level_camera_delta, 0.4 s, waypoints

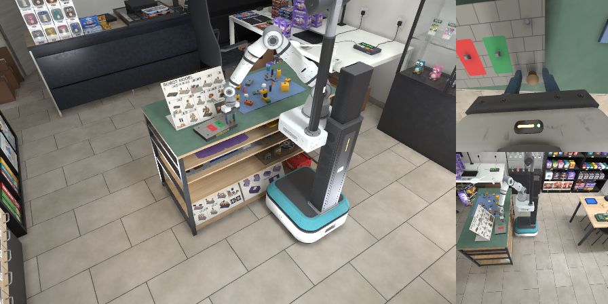R -25 1078 1547, 0 100 0, 78 0 63, 43. Base. Camera 1120, -3 65 76, 100 4 0

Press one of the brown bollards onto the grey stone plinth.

R504497497500500500500 B500500500
